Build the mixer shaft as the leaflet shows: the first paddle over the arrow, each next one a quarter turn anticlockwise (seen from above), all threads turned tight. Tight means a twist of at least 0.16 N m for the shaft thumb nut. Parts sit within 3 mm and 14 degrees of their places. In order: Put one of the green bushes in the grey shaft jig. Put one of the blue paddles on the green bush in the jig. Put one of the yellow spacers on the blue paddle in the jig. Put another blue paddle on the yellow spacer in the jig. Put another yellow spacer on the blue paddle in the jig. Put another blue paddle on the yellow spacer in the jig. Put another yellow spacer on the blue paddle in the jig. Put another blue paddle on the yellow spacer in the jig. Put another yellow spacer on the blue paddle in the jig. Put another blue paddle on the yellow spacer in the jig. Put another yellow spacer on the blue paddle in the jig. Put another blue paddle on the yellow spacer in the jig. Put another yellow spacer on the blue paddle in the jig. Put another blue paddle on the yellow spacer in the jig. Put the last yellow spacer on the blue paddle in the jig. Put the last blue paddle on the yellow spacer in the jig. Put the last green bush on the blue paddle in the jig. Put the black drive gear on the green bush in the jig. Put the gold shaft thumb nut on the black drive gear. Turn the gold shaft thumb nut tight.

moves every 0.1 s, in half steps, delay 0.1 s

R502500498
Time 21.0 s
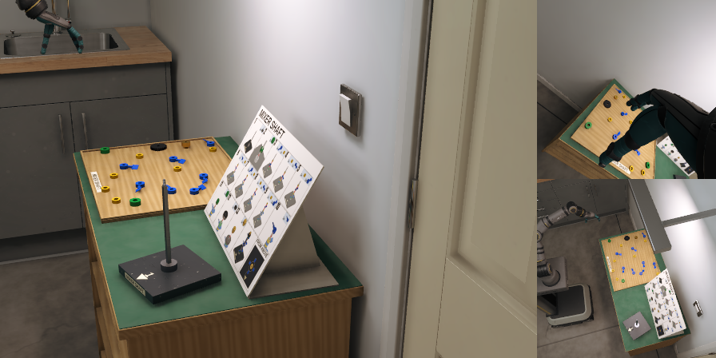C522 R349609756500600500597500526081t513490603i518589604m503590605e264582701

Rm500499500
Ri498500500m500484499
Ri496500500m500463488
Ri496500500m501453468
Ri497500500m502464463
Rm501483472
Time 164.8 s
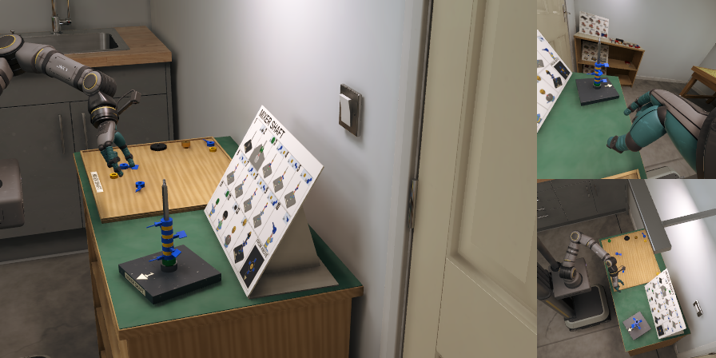C522 R412651642549586487475499403030t513510605i513569606m506536562e329603714

R457518641502490500500e393544524
R457522641502488502500
R457524641502486502500
R457526641500484502500
R455526639500484500500
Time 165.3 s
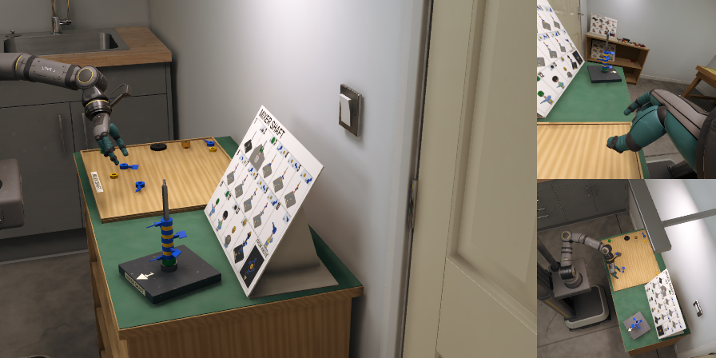C522 R403655671549587491483500401030t513510605i513569606m506536562e308612719

R455526639500484500500
R455528637502484500500
R457528637502484502500
R458532635502484502500
R461542624502484500500
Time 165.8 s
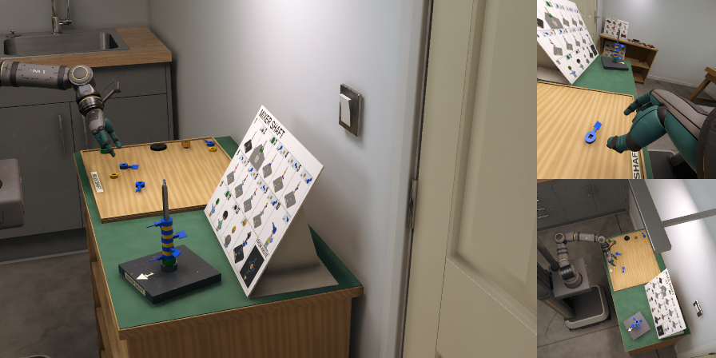C522 R394661699550586497494500400030t513510605i513569606m506536562e293618717

R464556606500486500500
R473564571500490500500
R484564540
R494548515502496502500
hold
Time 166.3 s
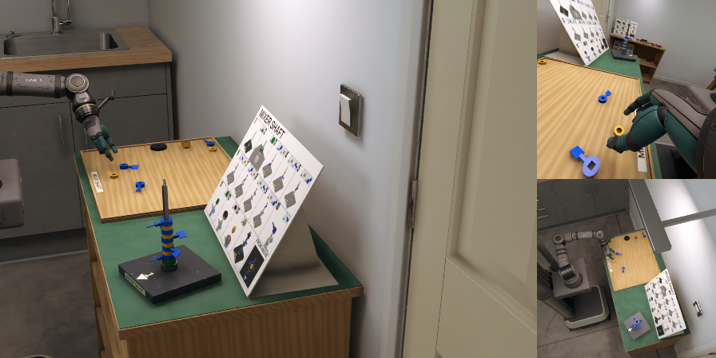C522 R388672716550586500501499400030t513510605i513569606m506536562e288623717

R500510500
hold
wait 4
R503498496
hold
hold
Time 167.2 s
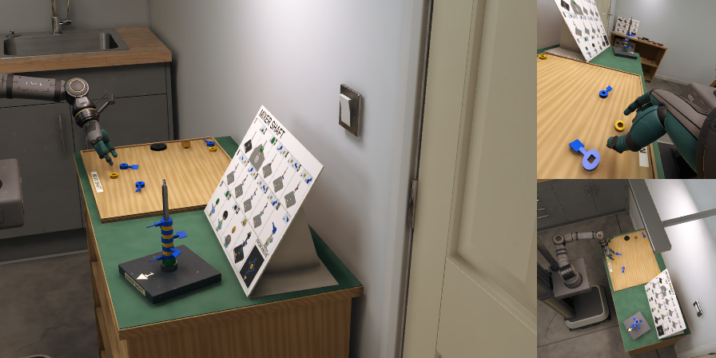C522 R387674717550587501502500400030t513510605i513569606m506536562e288624717

hold
R502500498
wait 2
R502510486t500505500i500495500
R504520474
R505534468
R504542470t499505500i500493500e500524502
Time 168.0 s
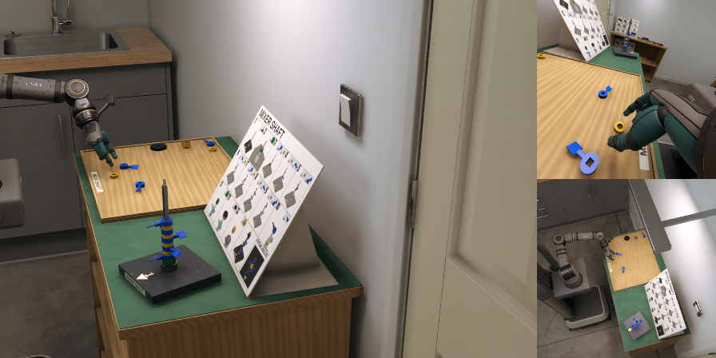C522 R388676715550587501502500400025t513513605i513565606m506536562e288624717

R503544478i500493500e498524502
R502540484t500504500i500493500
R501528492t500505500i500492500
Rt500505500i500492500
Rt500505500i501492500
